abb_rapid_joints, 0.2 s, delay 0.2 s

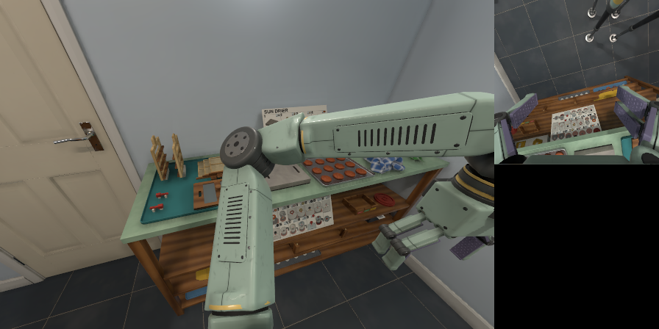R joints -3 112 56 114 54 108 56, 392 -306 223, 0 0 -100, 0 100 0, 120. Torso joints 584. Base. Camera 245 -2 513, 84 -2 -55, -2 -100 0
MoveAbsJ [-3.2,112.2,56.3,114.0,54.3,108.3,56.5], vmax, fine, tool0;
g_MoveTo 119.9;
Set_torso [583.9];
Set_base [0.0,0.0,0.0];

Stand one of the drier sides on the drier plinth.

MoveAbsJ [-3.3,111.9,56.6,114.5,54.5,108.0,56.4], vmax, fine, tool0;
Set_torso [612.6];
